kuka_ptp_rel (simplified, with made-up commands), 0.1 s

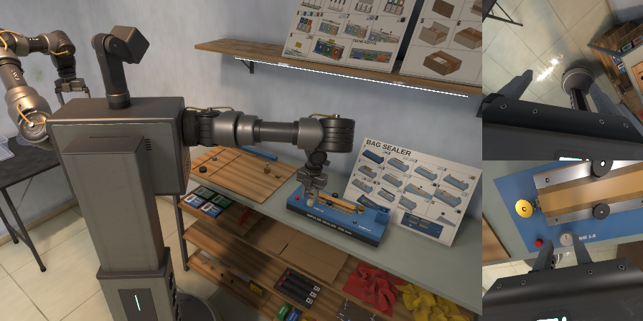R joints 75 113 -101 115 -64 -5 127, 162 -636 89, 1 0 -100, -60 -80 0, 37. L joints 136 37 -135 93 -75 34 136, 534 380 359, 0 0 -100, 0 -100 0, 110. Torso joints 805. Base. Camera -819 -331 864, 86 -2 -52, -3 -100 -1

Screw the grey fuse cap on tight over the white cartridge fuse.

R: PTP_REL {A1 -0.36, A2 -2.38, A3 1.72, A4 2.02, A5 -1.44, A6 -0.60, A7 0.72}
L: PTP_REL {A1 0.00, A2 -0.05, A3 0.02, A4 -0.01, A5 -0.01, A6 0.02, A7 0.04}
